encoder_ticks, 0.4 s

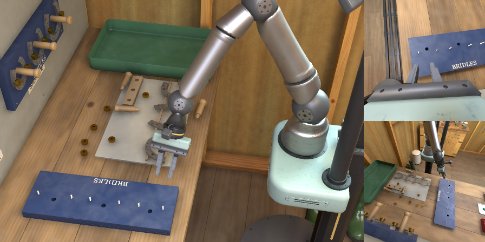R joints 17 27 44 123 22 19 93, 455 263 120, 13 51 -85, 99 -6 12, 29. Torso joints 522. Base. Camera 193 1322 1373, 14 -71 -69, -98 -19 0
2236,2352,2553,3446,2304,2264,3107,29,522,0,0,2048

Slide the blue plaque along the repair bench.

2284,2478,2686,3485,2427,2059,3117,29,522,0,0,2048
